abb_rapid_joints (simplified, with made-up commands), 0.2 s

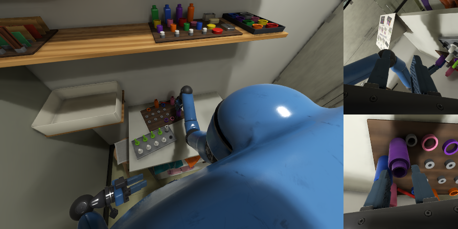R joints 34 24 84 9 -96 -35, 549 -486 912, 26 2 -97, -6 100 0, 37. L joints 0 -24 132 72 -106 -44, 241 10 1021, -17 -92 -36, 87 3 -50, 36. Torso joints 719. Base. Head -38 52. Camera 89 -47 1638, 48 -38 -79, -62 -78 0
T_ROB_R: MoveAbsJ [33.7,23.8,83.9,9.2,-95.7,-35.2], v10, fine, tool0;
T_ROB_R: g_MoveTo 36.8;
T_ROB_L: MoveAbsJ [-0.3,-23.9,132.3,72.4,-106.0,-43.6], v10, fine, tool0;
T_ROB_L: g_MoveTo 35.8;
Set_torso [719.5];
Set_base [0.0,0.0,0.0];
Set_head [-38.3,52.3];

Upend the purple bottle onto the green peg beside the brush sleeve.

T_ROB_R: MoveAbsJ [33.7,23.5,82.8,9.1,-94.1,-35.4], v50, fine, tool0;
